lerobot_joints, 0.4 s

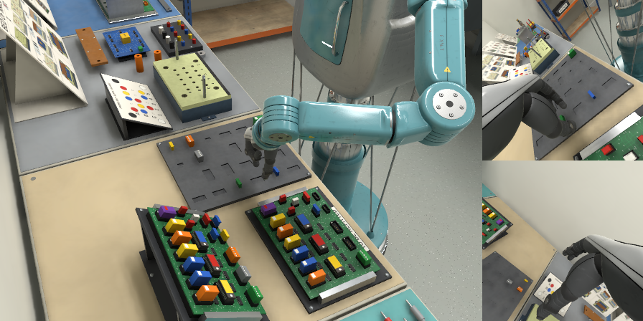R joints 123 2 -87 89 -101 92 -94, 467 70 393, 0 0 -100, 100 0 0, 96, tips 15 -12 123, 21 106 124, 4 106 125. L joints 42 53 -43 94 91 -76 -65, 433 267 66, 0 6 -100, 0 100 6, 16, tips 15 -25 124, 15 -70 126, 7 -43 74. Torso joints 331. Base. Camera 806 944 780, -32 -67 -67, -91 42 1
{"right_j1.pos": 122.6, "right_j2.pos": 1.8, "right_j3.pos": -87.3, "right_j4.pos": 88.6, "right_j5.pos": -100.7, "right_j6.pos": 92.1, "right_j7.pos": -93.6, "right_grip.pos": 100, "right_thumb_x.pos": 15.0, "right_thumb_y.pos": -12.0, "right_thumb_z.pos": 123.1, "right_index_x.pos": 21.2, "right_index_y.pos": 105.6, "right_index_z.pos": 124.3, "right_middle_x.pos": 4.0, "right_middle_y.pos": 106.3, "right_middle_z.pos": 125.3, "left_j1.pos": 42.3, "left_j2.pos": 53.1, "left_j3.pos": -43.3, "left_j4.pos": 94.3, "left_j5.pos": 91.5, "left_j6.pos": -76.1, "left_j7.pos": -65.4, "left_grip.pos": 17, "left_thumb_x.pos": 14.7, "left_thumb_y.pos": -25.3, "left_thumb_z.pos": 124.2, "left_index_x.pos": 15.2, "left_index_y.pos": -69.5, "left_index_z.pos": 125.7, "left_middle_x.pos": 6.7, "left_middle_y.pos": -43.0, "left_middle_z.pos": 74.3, "t1.pos": 331.0, "forward.pos": 0.0, "left.pos": 0.0, "turn_left.pos": 0.0}

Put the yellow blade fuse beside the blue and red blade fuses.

{"right_j1.pos": 122.5, "right_j2.pos": 1.9, "right_j3.pos": -87.3, "right_j4.pos": 88.7, "right_j5.pos": -100.7, "right_j6.pos": 92.1, "right_j7.pos": -93.6, "right_grip.pos": 100, "right_thumb_x.pos": 15.0, "right_thumb_y.pos": -12.0, "right_thumb_z.pos": 123.1, "right_index_x.pos": 21.2, "right_index_y.pos": 105.6, "right_index_z.pos": 124.3, "right_middle_x.pos": 4.0, "right_middle_y.pos": 106.3, "right_middle_z.pos": 125.3, "left_j1.pos": 51.2, "left_j2.pos": 37.1, "left_j3.pos": -47.8, "left_j4.pos": 83.3, "left_j5.pos": 84.6, "left_j6.pos": -77.3, "left_j7.pos": -60.3, "left_grip.pos": 16, "left_thumb_x.pos": 15.3, "left_thumb_y.pos": -25.8, "left_thumb_z.pos": 124.3, "left_index_x.pos": 15.3, "left_index_y.pos": -68.8, "left_index_z.pos": 125.6, "left_middle_x.pos": 6.6, "left_middle_y.pos": -43.1, "left_middle_z.pos": 74.1, "t1.pos": 331.1, "forward.pos": 0.1, "left.pos": 0.1, "turn_left.pos": 0.0}
